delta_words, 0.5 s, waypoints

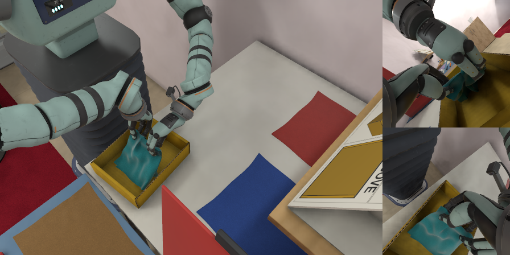R -162 703 474, -31 89 -33, 60 45 66, 0, tips 14 36 103, 19 48 105, 4 48 105. L -105 702 428, -28 89 -36, 55 46 70, 0, tips 14 -36 103, 17 -49 105, 6 -46 105. Base. Camera 780, -1 81 58, 100 1 0

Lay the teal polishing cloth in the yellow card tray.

R right 7 down 22 away 9 tipaway 5 tipright 5t504532479i497476486m500487493 L right 8 down 21 away 9 tipaway 5 tipright 4t504468479i499525486m498513493 B500500500
